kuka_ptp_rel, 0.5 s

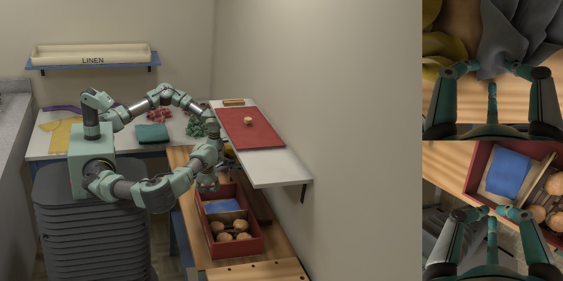R joints 128 56 -115 113 -84 76 -52, 464 -208 175, 17 39 -91, -10 -91 -41, 14, tips 0 -15 146, 13 8 147, -13 7 147. L joints 110 28 -126 79 -92 77 -40, 603 211 24, 8 0 -100, 49 -87 4, 52, tips 0 34 147, 29 -17 147, -29 -17 147. Torso joints 209. Base. Camera 127 -1540 1156, 22 85 -49, 97 -22 4

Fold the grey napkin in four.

R: GRIP(13.7)
L: PTP_REL {A1 -0.94, A2 -0.75, A3 0.05, A4 -2.30, A5 1.29, A6 1.49, A7 -2.29}
L: GRIP(51.8)
